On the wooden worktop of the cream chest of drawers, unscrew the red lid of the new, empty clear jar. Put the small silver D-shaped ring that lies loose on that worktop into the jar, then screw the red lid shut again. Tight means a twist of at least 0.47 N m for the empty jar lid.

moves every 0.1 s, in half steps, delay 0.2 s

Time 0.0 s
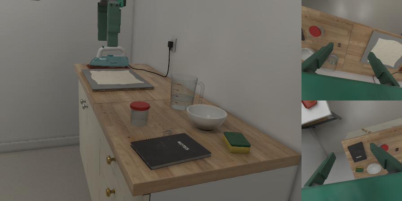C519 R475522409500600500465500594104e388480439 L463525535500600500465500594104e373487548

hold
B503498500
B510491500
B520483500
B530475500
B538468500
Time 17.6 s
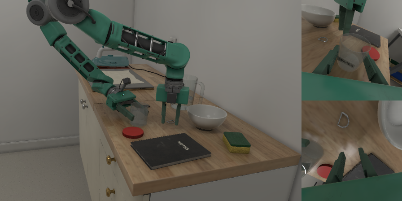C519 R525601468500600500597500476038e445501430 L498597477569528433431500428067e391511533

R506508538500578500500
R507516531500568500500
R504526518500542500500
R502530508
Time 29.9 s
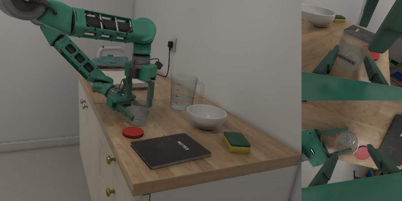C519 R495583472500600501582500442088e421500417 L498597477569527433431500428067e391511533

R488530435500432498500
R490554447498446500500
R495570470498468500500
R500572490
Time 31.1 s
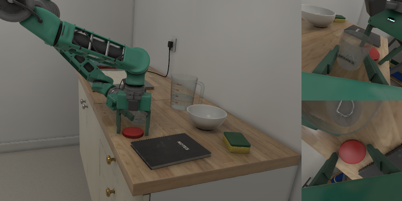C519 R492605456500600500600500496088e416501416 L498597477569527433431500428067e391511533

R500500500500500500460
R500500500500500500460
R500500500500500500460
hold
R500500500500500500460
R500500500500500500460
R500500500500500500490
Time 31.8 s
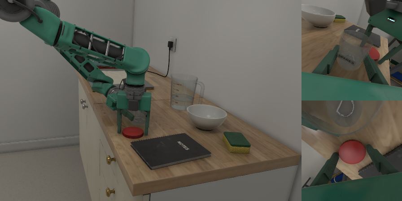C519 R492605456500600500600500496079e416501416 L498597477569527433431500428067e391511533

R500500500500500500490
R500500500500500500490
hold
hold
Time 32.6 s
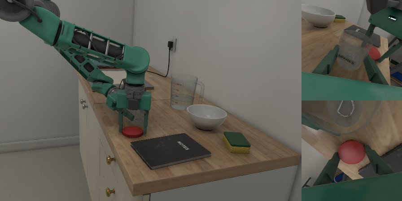C519 R492603456500600500600500496073e415501416 L498597477569527433431500428067e391511533

R502416508500490500500
R503418522500472500500
R507438541500452502500
R511464557500432502500
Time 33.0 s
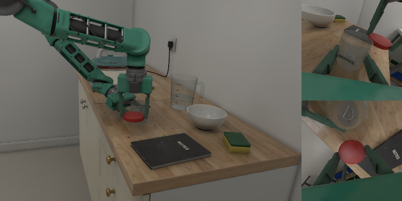C519 R492588457501600500600499501073e412498414 L498597477569527433431500428067e391511533

R513486567500422500500
R511496569500418500500
R510500565500420500500
R511502561500426500500e541498526
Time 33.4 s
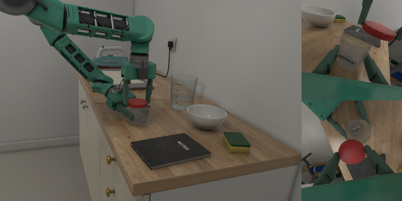C519 R494581468500600500588500547073e417498415 L499597477569527434431500428067e391511533

R508510545500446500500
R505520523502472500500
R499522506502490500500
R498512500
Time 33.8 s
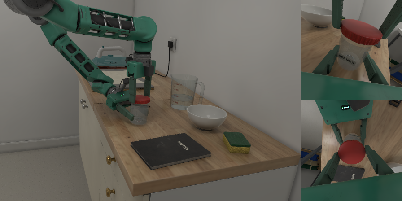C519 R496583479500600500559500581073e425498419 L498597477569527433431500428067e391510533

hold
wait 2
R502504500
R502510500
R502514500
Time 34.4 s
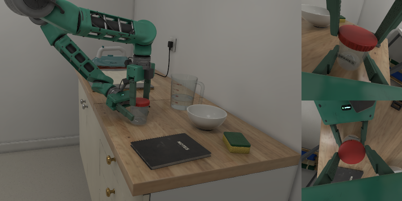C519 R496585480501600500557499582073e425498420 L498597477569527433431500428067e391511533

R500516500
R500516500
R500512502
R502512500
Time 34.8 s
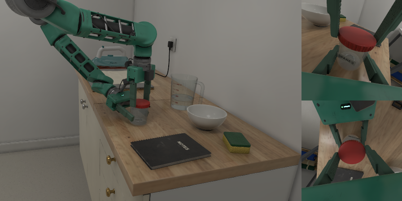C519 R496587479500600500557500582073e426499420 L498598477569528434431500428068e392511533

R502510500500506500500
R502510500500534500500
R502508500500566498500
R502510500502592498500
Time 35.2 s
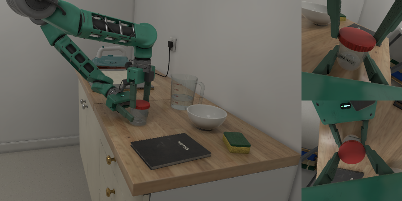C519 R496587480499600500560501580073e427499421 L498598477569529434431499427067e392511533

R502510500502610498500
R504510499502616498500
R504510499501618496500
R503510497501618496500
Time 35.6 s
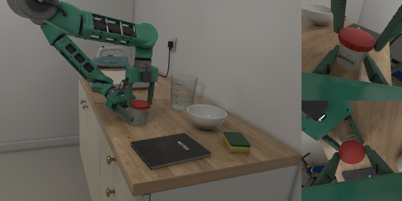C519 R496587480498600500593502536073e427500421 L498598477569529434431501428067e392511533

R503510497499618496500
R502510498499620496500
R502510498497618497500
R501510496500618498500
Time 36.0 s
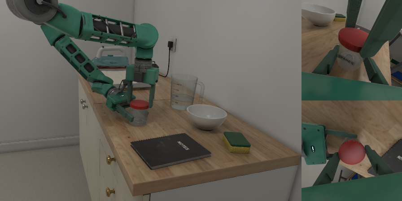C519 R496588480498600501590502457073e426501421 L498598477569528434431500428067e392511533

R501510496500618498500
R499510496500618498500
R497510497498618498500
R498510498500618500500
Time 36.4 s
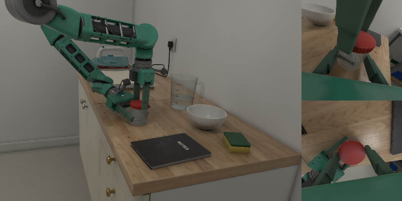C519 R497588479500600501530501405073e426502420 L498598477569529434431500428067e392511533

R500508498500618500500
R500508498502618500500
R500508500502618498500
R498510500502618498500
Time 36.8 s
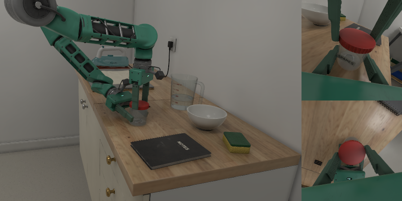C519 R496588479499600499451499413073e426504420 L498598477569529434431500428067e391511533

R498510502501616496500
R500508502501608496500
R502508502501596496500
R502510502501580496500
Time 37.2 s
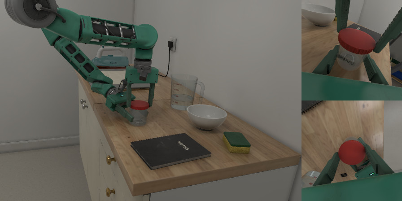C519 R496588479498600499403498476073e426505420 L498598477570529434431501428067e392511533

R502510500501566496500
R504508499501552496500
R504508501501540496500
hold
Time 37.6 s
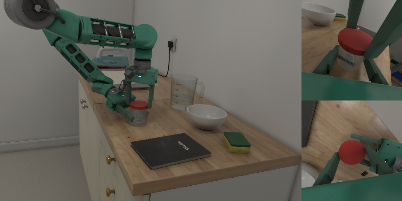C519 R495588479498600500407499536073e425505420 L498598477569528433430499428067e392511533

R504508501499512496500
hold
hold
hold
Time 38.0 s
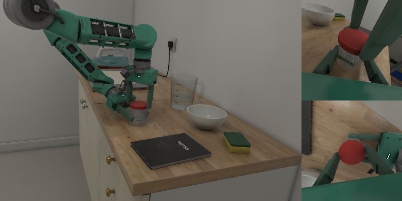C519 R495588479499600500412499547073e425505420 L498598477568528433430499429067e393510533

R502508500 L502494500
L502498500
L502502500
L502502500
hold
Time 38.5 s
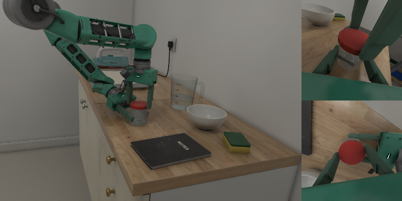C519 R495588479500600500412500547073e425505419 L498599477568528432430499429067e393510532

L500502502
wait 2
R500504500500518500500
R500504500500528500500
R500504500500524500500
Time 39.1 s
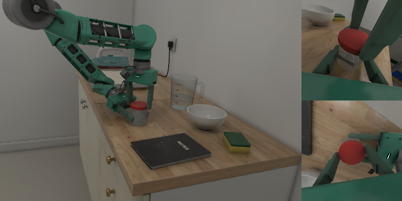C519 R496589479500600500412500547073e425505419 L499599477568528432430500429067e394510532

hold
hold
R500500500500500500500 L500500500500500500500
hold
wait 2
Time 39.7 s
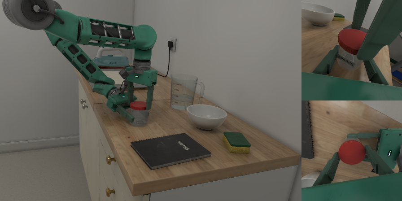C519 R496589479500600500417500555073e425505419 L499599477568528432429500430067e394510532

R500500500500500500525 L500500500500500500531
hold
hold
hold
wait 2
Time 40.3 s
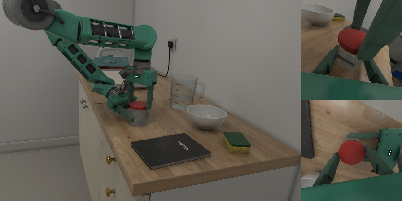C519 R496589479500600500417500555073e425505419 L499599477568528432429500429070e394510532

hold
hold
L498500500
R500486500500506500500 L492494508500496500500
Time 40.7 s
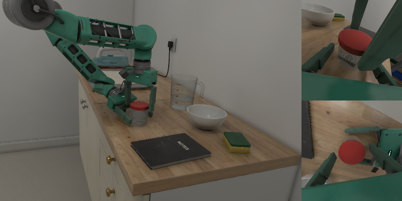C519 R496589479500600500417500555098e425505419 L499599477568528432429500429098e394510532

R498468500500508498500 L482488518
R498442500 L468480530
R498422500 L462470539
R500410502 L458466542500498500500
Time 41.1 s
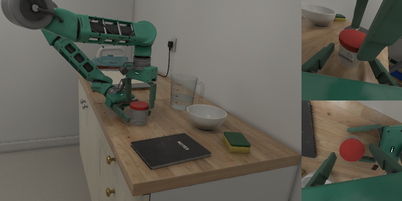C519 R495584479500600500419500558098e424505419 L496597479569528433430500428098e390511533

R500412500 L460466540
R500428500 L468472530
R500450500 L478482521
R500472500 L489490513
